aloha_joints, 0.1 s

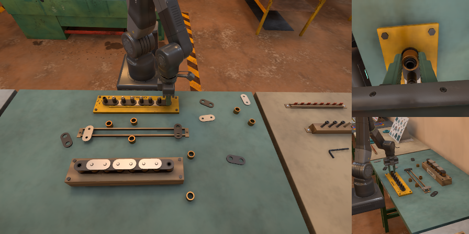R joints -43 22 123 1 35 -48, 306 145 41, 0 1 -100, 100 1 0, 26. Torso joints 441. Base. Camera 837 140 626, -60 5 -80, 2 100 5
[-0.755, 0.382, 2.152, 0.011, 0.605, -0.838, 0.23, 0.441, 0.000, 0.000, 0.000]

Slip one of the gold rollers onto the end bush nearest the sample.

[-0.748, 0.381, 2.153, 0.021, 0.602, -0.853, 0.35, 0.441, 0.000, 0.000, 0.000]
